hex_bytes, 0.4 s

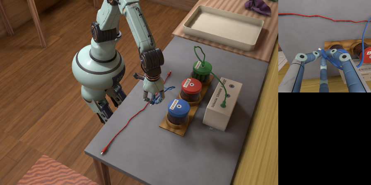R 70 904 840, 7 100 6, 87 -9 48, 12, tips 0 -16 147, 13 4 147, -13 3 147. Base. Camera 1106, 0 71 70, 100 0 0

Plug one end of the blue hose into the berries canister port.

765A5583D45E80477EFFA800800800800800800800800800800800800
